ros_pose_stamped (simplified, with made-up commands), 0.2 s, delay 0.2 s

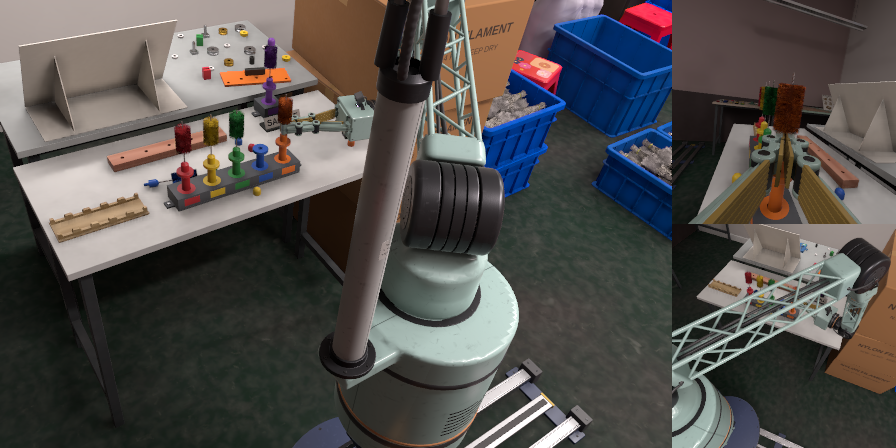R 762 -177 907, 26 97 -3, 97 -26 0, 1. Base. Camera -435 635 1858, 56 -49 -67, -57 -81 11
pose: {position: {x: 0.7621, y: -0.1771, z: 0.9072}, orientation: {x: -0.570, y: -0.438, z: -0.552, w: 0.423}}
gripper: {position: 0.0006}
base: {forward: 0.0000, left: 0.0000, turn_left: 0.000}

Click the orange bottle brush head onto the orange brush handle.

pose: {position: {x: 0.7621, y: -0.1771, z: 0.9037}, orientation: {x: -0.570, y: -0.437, z: -0.552, w: 0.423}}
gripper: {position: 0.0003}
base: {forward: 0.0001, left: -0.0001, turn_left: 0.000}
